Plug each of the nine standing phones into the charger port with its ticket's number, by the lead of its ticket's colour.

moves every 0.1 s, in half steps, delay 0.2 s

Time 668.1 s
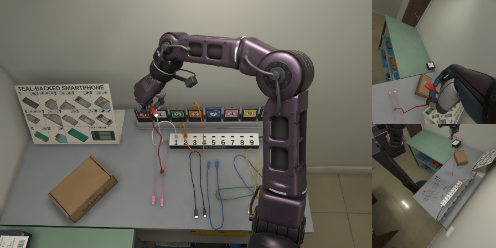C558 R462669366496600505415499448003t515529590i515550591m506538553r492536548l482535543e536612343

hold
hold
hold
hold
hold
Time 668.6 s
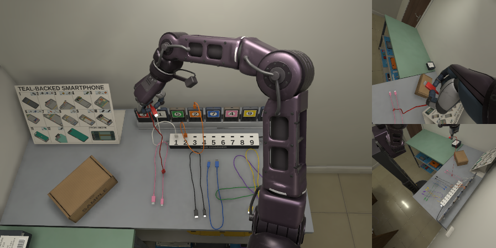C558 R462669366496600505415499448003t515529590i515550591m506538553r492536548l482535543e536612343

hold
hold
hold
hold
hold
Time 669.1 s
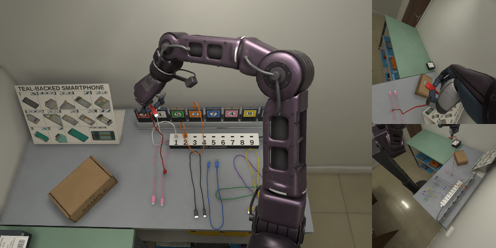C558 R462669366496600505415499448003t515529590i515550591m506538553r492536548l482535543e536612343

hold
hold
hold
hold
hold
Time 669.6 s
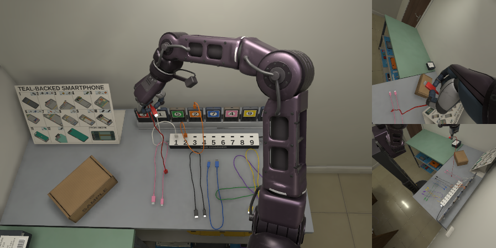C558 R462669366496600505415499448003t515529590i515550591m506538553r492536548l482535543e536612343

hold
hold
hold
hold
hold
